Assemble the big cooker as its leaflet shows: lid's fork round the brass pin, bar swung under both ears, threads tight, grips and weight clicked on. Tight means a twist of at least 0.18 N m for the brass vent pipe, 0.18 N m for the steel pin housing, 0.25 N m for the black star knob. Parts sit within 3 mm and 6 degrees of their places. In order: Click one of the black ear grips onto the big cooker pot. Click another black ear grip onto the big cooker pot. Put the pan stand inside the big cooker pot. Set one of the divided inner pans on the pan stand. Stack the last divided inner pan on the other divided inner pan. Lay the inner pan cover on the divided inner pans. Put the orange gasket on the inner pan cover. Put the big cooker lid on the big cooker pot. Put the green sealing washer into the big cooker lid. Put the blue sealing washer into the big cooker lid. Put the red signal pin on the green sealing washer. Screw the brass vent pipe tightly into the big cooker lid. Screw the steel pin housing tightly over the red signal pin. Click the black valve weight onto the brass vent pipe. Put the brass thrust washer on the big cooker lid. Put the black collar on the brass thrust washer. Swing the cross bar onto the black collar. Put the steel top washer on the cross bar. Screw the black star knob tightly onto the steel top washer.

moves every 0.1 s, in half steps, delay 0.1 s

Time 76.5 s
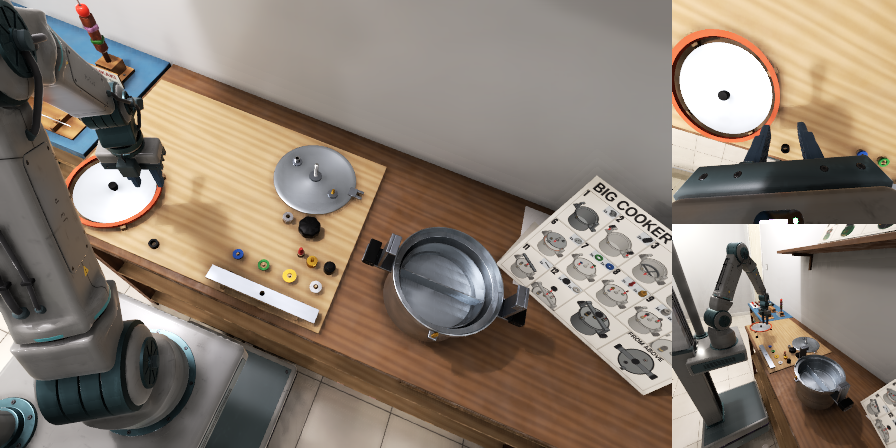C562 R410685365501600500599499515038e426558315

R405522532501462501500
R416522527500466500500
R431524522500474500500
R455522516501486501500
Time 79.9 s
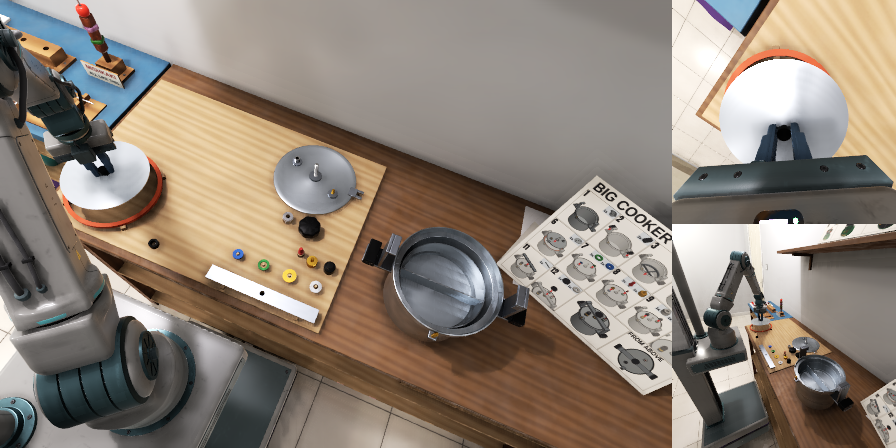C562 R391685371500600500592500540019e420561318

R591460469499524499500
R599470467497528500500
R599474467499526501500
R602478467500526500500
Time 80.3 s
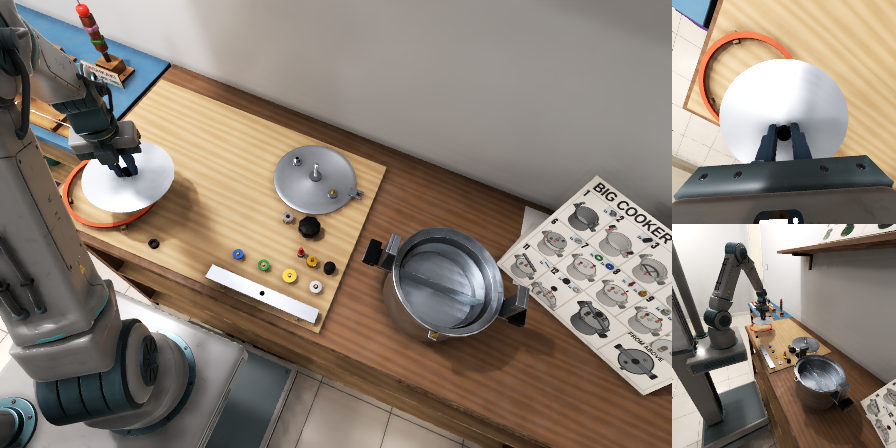C562 R411678364499600500597501523019e430553309

R602478467499526499500
R601478466499526499500
R599478467500524500500
R601476466500524500500
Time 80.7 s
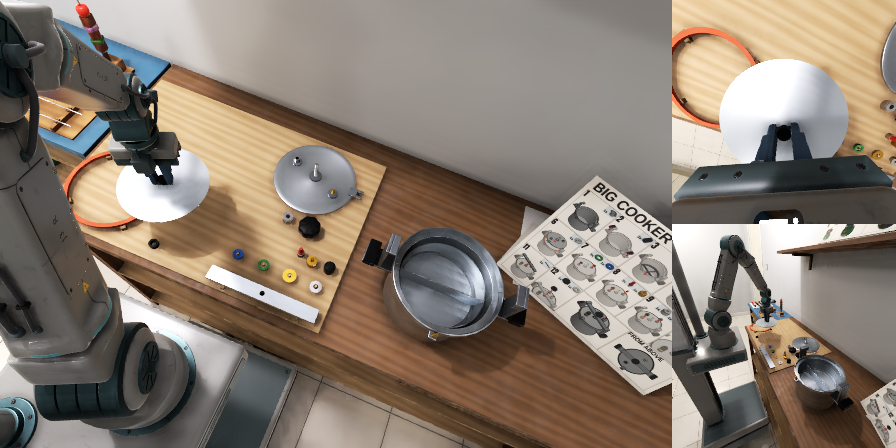C562 R432673358500600500600500504019e438548299

R602476467499524499500
R602478467499526499500
R599478467500526500500
R599476467500526500500
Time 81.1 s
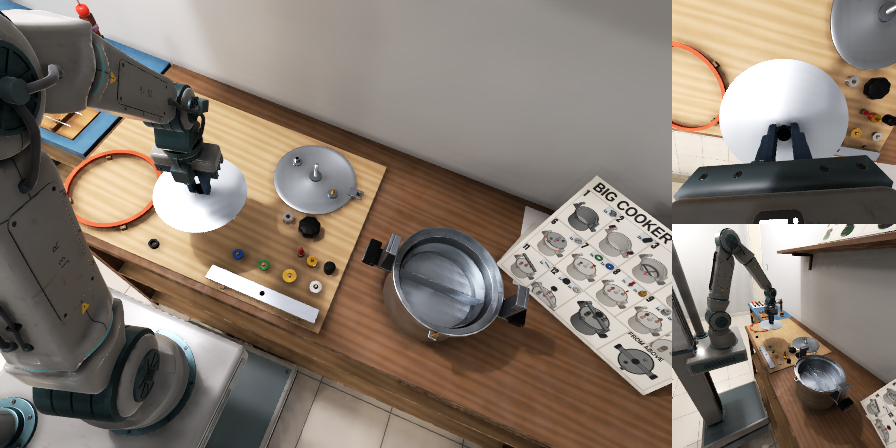C562 R454668351500600500599500486019e444545291

R602476467499526499500
R601478469499524499500
R601478469500524500500
R599478467500526500500
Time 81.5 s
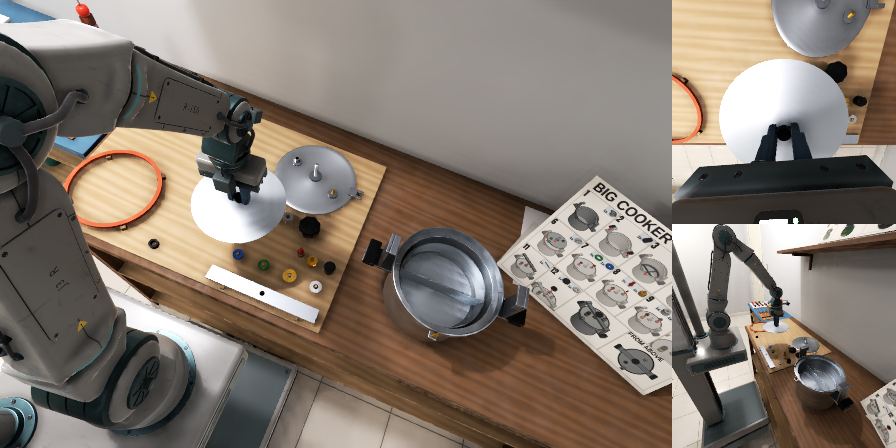C562 R475664344500600500595500468019e448544286

R601476469500526500500
R601476469499524499500
R602478467499524499500
R602478467500526500500
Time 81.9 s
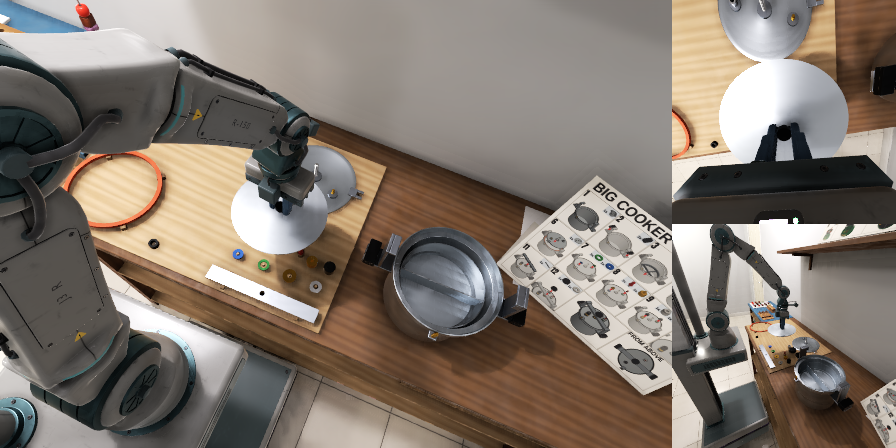C562 R496659337500600499587500451019e453544285

R601478469500526500500
R601478469500526500500
R601478469499524499500
R602478467499524499500
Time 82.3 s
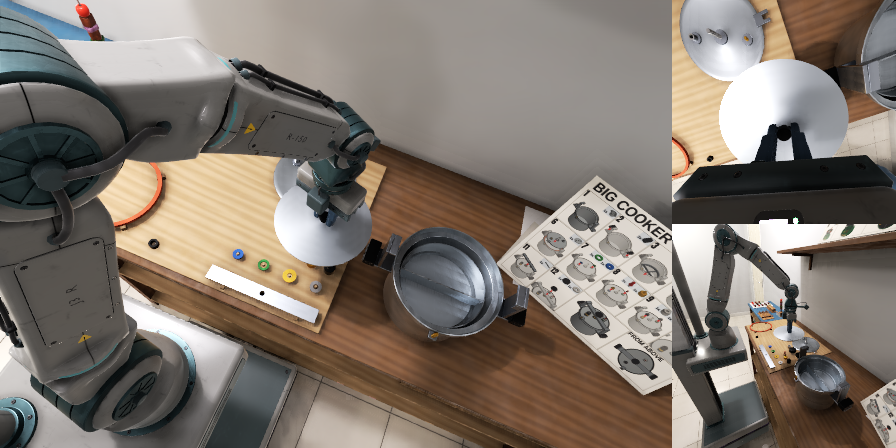C562 R518654331499600499577500436019e460546287

R602476467501526499500
R602476467501526499500
R599478467500526500500e543522524
R601478469499524499500
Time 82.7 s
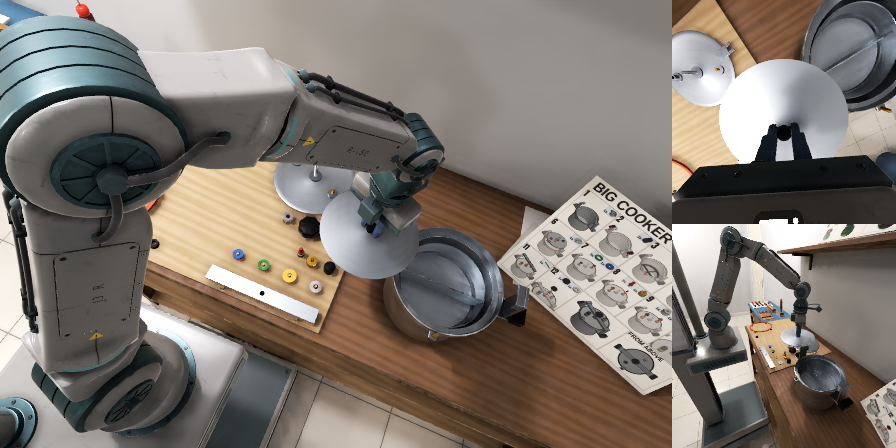C562 R539650324499600500563500422019e469550291

R602478470499524499500
R602476467500526500500
R602480467500526500500
R601492466500528500500
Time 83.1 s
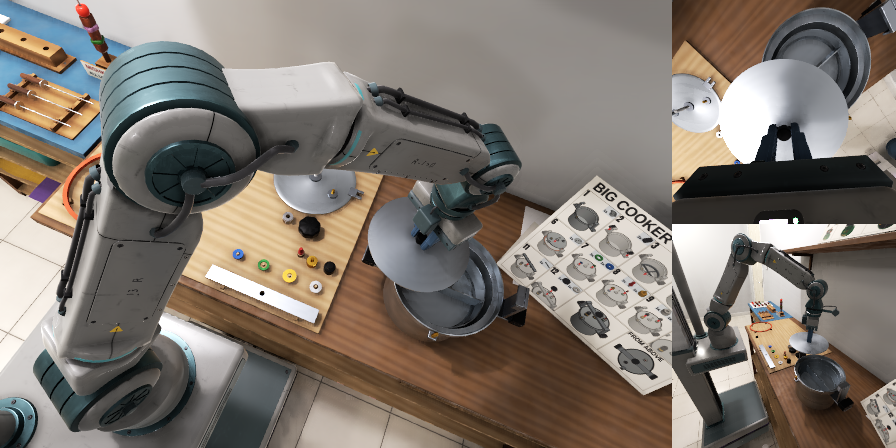C562 R561645317499600499548500412019e482557295

R595510468500528497500
R578544476500520497500
R553574484500510500500
R529586493500504500500
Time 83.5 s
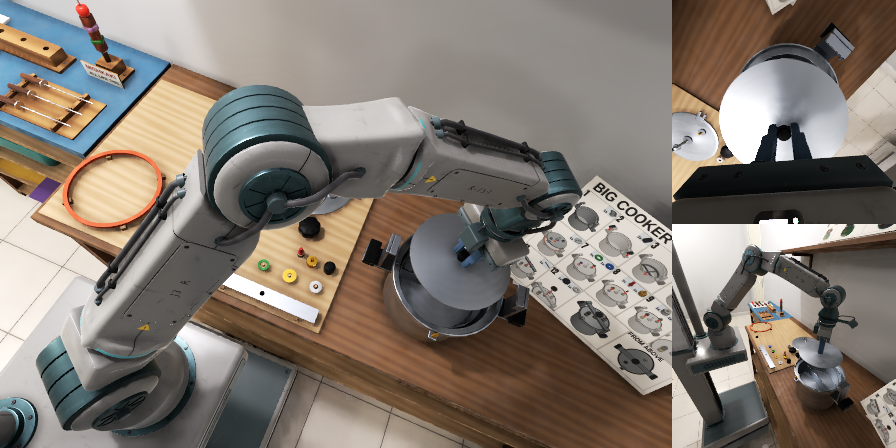C562 R577653312499600499534500406019e496567297

R510578496
R499554499
R497534500
R499516501
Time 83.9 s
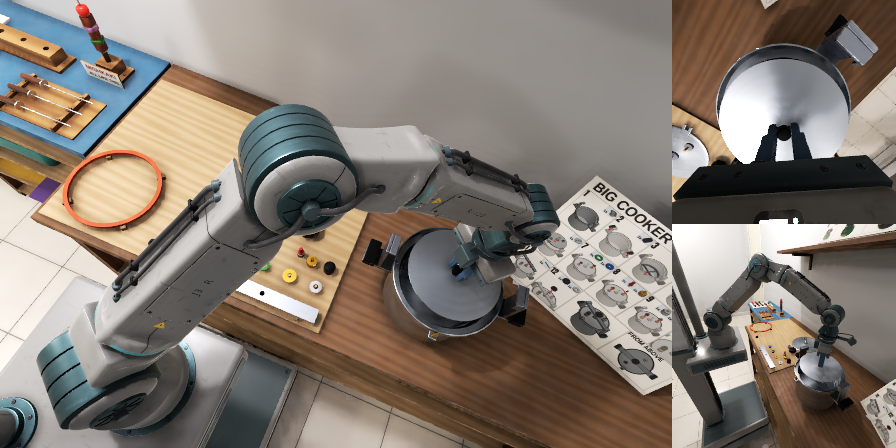C562 R579666311499600499534500406019e499572299

hold
hold
hold
hold
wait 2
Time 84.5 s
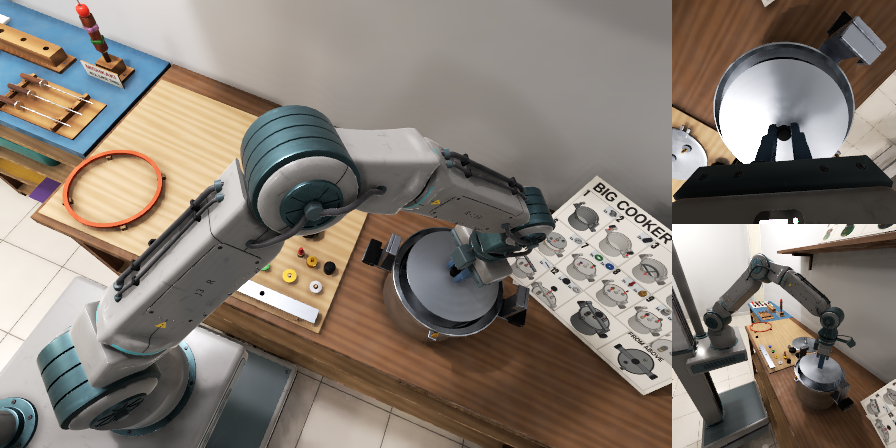C562 R579667311499600499534500406019e500572299

R500506500
R501516499
R501532499
R500542500
R499550501
